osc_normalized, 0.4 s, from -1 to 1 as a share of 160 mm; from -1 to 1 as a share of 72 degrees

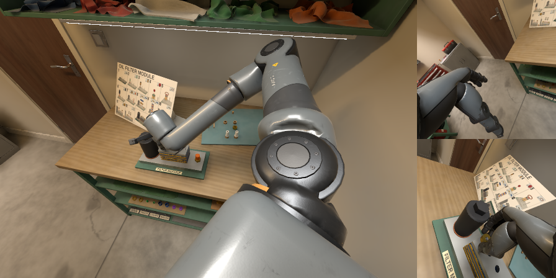R 537 -244 117, 1 0 -100, 90 -43 0, 20, tips 16 28 124, 25 64 124, 6 64 125, -13 40 67. L 542 273 255, 0 0 -100, -100 0 0, 96, tips 17 13 122, 29 -106 123, 6 -107 125, -18 -107 121. Base. Head -48 48. Camera 102 -59 623, 45 -50 -74, -74 -67 0

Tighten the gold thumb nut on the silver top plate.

[0.006, -0.006, -0.001, 0.000, 0.003, -0.333, 0.98, 0.021, 0.170, -0.071, -0.008, -0.073, -0.030, 0.000, -0.075, -0.041, 0.000, 0.000, -0.020, 0.000, 0.000, 0.000, 0.000, 0.000, 0.000, -1.00, 0.000, 0.000, 0.000, 0.000, 0.000, 0.000, 0.000, 0.000, 0.000, 0.000, 0.000, 0.000, 0.000, 0.000, 0.000, 0.000, 0.000]
